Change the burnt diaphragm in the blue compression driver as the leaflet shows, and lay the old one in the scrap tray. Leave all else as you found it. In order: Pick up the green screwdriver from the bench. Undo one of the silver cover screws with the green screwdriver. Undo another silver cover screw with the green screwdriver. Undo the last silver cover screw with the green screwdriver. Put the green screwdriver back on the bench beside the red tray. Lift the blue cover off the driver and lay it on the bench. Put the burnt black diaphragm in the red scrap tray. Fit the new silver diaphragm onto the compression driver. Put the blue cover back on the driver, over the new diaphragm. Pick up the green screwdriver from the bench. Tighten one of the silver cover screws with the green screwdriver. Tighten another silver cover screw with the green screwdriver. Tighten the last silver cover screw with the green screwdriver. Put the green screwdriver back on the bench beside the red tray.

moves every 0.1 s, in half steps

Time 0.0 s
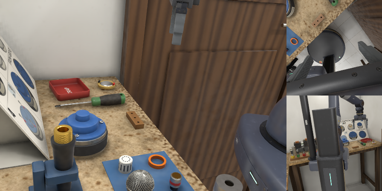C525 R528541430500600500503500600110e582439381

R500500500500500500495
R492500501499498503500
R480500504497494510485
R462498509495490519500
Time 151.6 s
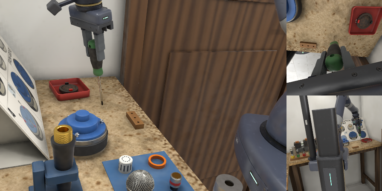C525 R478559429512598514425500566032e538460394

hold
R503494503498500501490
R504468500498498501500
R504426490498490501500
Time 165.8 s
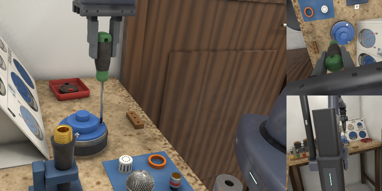C525 R488545388500600500417500444032e560444377

R500510500
R501504502500500500500
R503502501
hold
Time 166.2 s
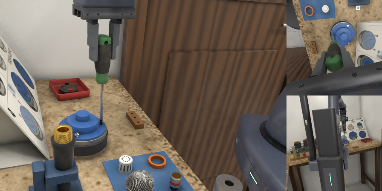C525 R487546388500600499418500442032e559444377

R502502499502508499500
R501502502502548499500
R500504504500590500500
R500504506501612502500
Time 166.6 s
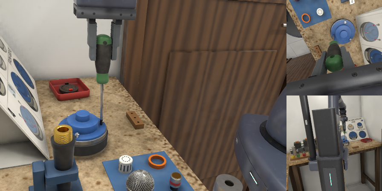C525 R488546388501600500403501474032e559445377

R499504507501614502500
R499504507503616501500
R500504506503612501500
R503504507503614503500
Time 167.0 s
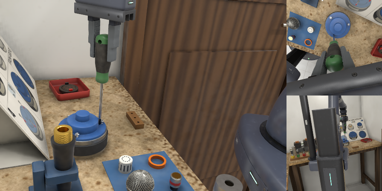C525 R488546389501600499417501556032e559445377

R505504507503614503500
R504504505503612501500
R504504505502614499500
R506504504502614499500
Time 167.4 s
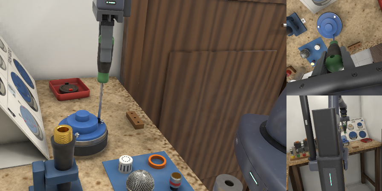C525 R488546389500600498487502599032e560444377

R509504505504614500500
R508504503504614499500
R507504501503614497500
R509504501502614495500
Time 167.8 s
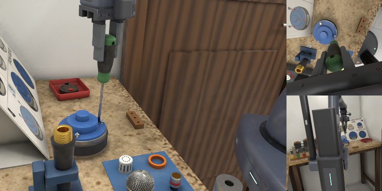C525 R489546389498600499566502575032e561444377

R509504501502616495500
R509504496500616496500
R507504495499614496500
R507504495499614496500
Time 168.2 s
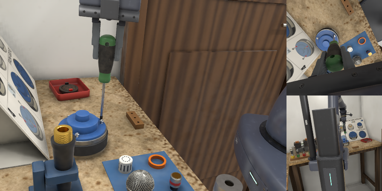C525 R489546389498600501600502499032e562444377

R506504493497616497500
R501504493497614497500
R500502494497606497500
R499494498497566499500
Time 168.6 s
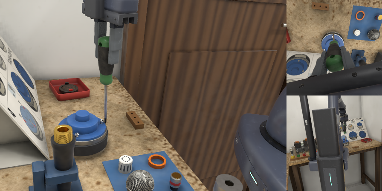C525 R489546388501600501565500424032e560444376

R502486499499514503500
R503488503499456503500
R503494503500410500500
R504498505499390498500
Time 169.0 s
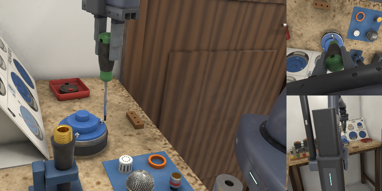C525 R490544388500600500582500443032e562444376

R502500506500386500500
R500500506500388500500
R502498506500390500500
R500498504500386500500
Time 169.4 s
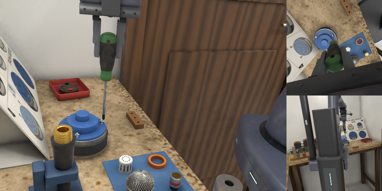C525 R490544389500600500597500524032e562444377

R498498505500386500500
R497500503500388500500
R497500503500388500500
R496498501499388498500
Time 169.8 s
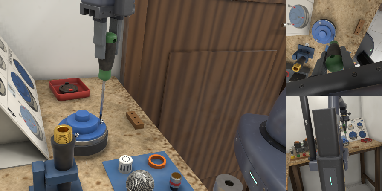C525 R489544390500600500544500590032e561444377

R496498501499390498500
R496498501498386501500
R497500499498386501500
R497500499500386500500
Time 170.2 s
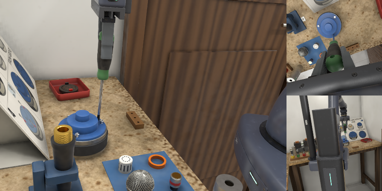C525 R488544390500600500461500592032e560444377

R499500496500390500500
R499498496500390500500
R499498496500388500500
R500498496500390500500
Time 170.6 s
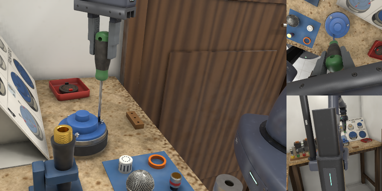C525 R487544389500600500405500531032e560444377

R502498495498388501500
R503498497498386501500
R503500497500396500500
R501508497500434500500
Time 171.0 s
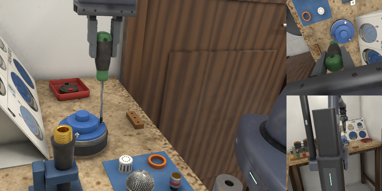C525 R487544388500600500413500451032e560444377

R502512499
R503508501
R503504501500500500500
hold
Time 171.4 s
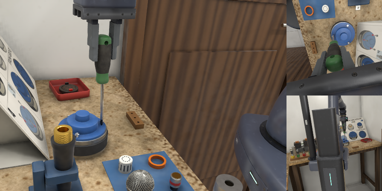C525 R487546388500600500418500442032e559444377

hold
R503504497
R506504493
R510504492
R510502492
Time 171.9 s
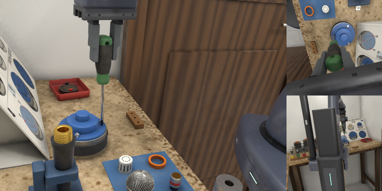C525 R488546387499600500418500442032e560444376

R505494496
R504484499
R503474501
R501472504
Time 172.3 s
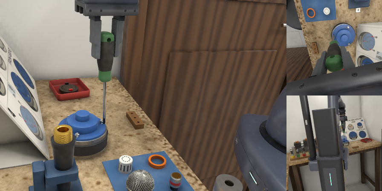C525 R489543386500600500418500442032e562443376

R500476511
R500480515
R500488511
R500496504
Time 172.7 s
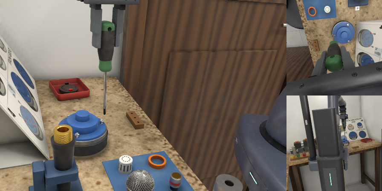C525 R489539388500600500418500443032e563443376

hold
hold
R495504509
R491508514
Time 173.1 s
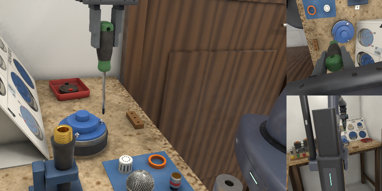C525 R488540390500600500418500443032e562443377

R494512511
R499512503
R502516499
R503518501
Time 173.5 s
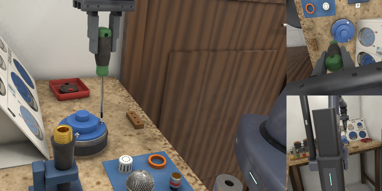C525 R487543390500600500418500443032e560444377

R501514502
R500510500
hold
hold
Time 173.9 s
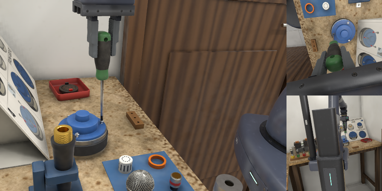C525 R487545390500600500418500443032e559445377

R505504502501546502500
R508504503501594502500
R510504503500612500500
R509504501500614500500
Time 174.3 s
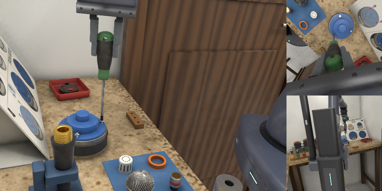C525 R488545391500600500400500505032e560444377

R508504499500614500500
R508504499500614500500
R507504497500614500500
R507504495500614500500
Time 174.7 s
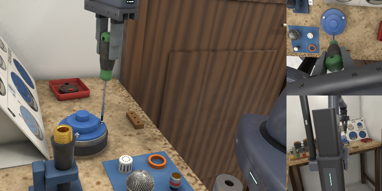C525 R490545390500600500438500579032e561444377

R506504493500612500500
R503504492500614500500
R503504492498612501500
R501504493498612501500
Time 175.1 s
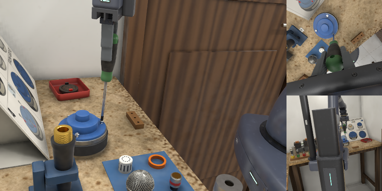C525 R490545389500600501519499598032e562444377

R500504494498614501500
R497504493498614501500
R497504493500614500500
R495504493501612502500
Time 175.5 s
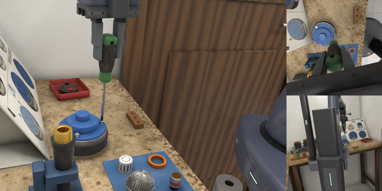C525 R489545387500600501587499550032e561444376

R495504498499612503500
R493504499499614503500
R494504500499612503500
R492504501501612502500
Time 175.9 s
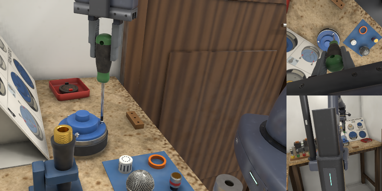C525 R488545387500600500594500467032e560444376

R493504503501614502500
R495502504501604502500
R498496505499566503500
R501488502499518503500
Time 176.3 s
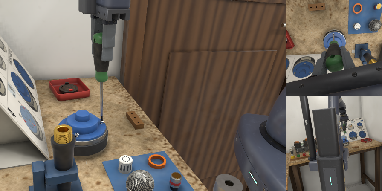C525 R487544388500600500559500419032e559445377

R502488499501456502500
R505494496500410500500
R507498497499392498500
R510498498499390498500
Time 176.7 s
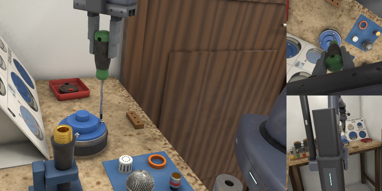C525 R488543387500600500596500473032e561444376

R511500500500390500500
R509500501500390500500
R508498503500388500500
R507498506499390498500
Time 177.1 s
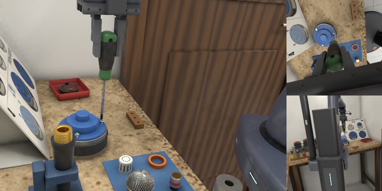C525 R490543387500600500584500554032e562443376

R505498507499386498500
R505500507500388500500
R505498507498390501500
R503498507500388500500
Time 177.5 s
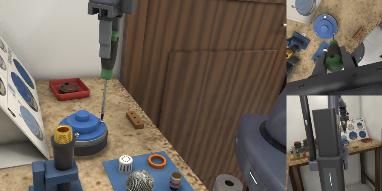C525 R490543389500600500514500599032e563443376

R499500509500386500500
R499500509499390498500
R499498507500388500500
R496498506500386500500
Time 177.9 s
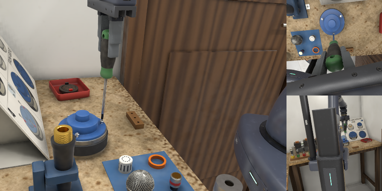C525 R490543390500600500434500575032e562443377

R495498504500388500500
R495500504500390500500
R494498502500388500500
R494498500500388500500
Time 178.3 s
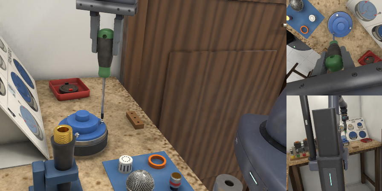C525 R488543391500600500400500499032e561444377

R495500498500388500500
R495500498500396500500
R497506499500434500500
R500512500
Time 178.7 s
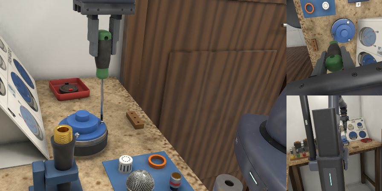C525 R487544390500600500418500442032e560444377

R502510499
R503502501500500500500
hold
hold
R503504503500548500500
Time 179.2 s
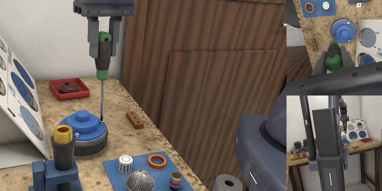C525 R487545390500600500419500442032e559445377

R506504504500596500500
R508504503500614500500
R509504501500614500500
R510504498500616500500
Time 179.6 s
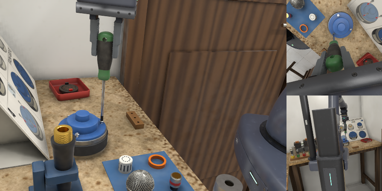C525 R488545391500600500401500516032e560444378

R509504496500614500500
R507504495500612500500
R507504495500614500500
R506504493500614500500
